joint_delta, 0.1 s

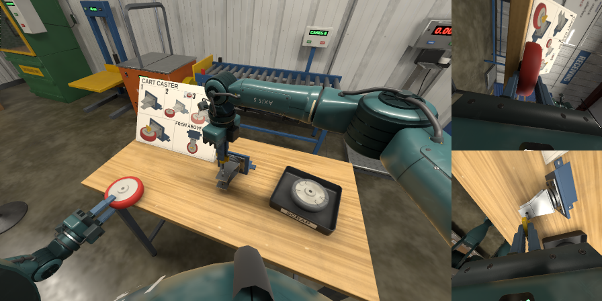R joints 92 -1 -94 64 -86 87 5, 503 60 180, 0 0 -100, 87 -49 0, 7. L joints 5 73 -67 82 62 62 -86, 399 421 20, 92 -38 1, 0 1 100, 32. Torso joints 466. Base. Head 6 42. Camera 112 9 551, 74 8 -67, 11 -99 0

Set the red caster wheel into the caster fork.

R500500500500500500500493 L496510502517507497493469 B500500500 E499500
